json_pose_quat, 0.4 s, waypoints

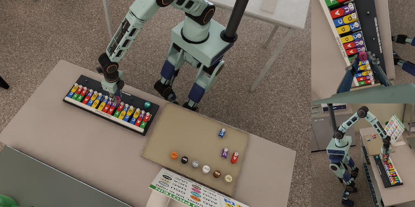R 530 -64 98, 0 0 -100, -93 -36 0, 31. Base. Camera 857 513 1188, -36 -33 -87, -71 71 2
{"arm": {"position": [0.530, -0.064, 0.098], "rotation": [0.000, 0.823, -0.568, -0.001], "gripper": 0.031}, "base": [0.000, 0.000, 0.000]}

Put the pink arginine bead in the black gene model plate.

{"arm": {"position": [0.526, -0.187, 0.096], "rotation": [0.001, 0.823, -0.568, 0.000], "gripper": 0.022}}
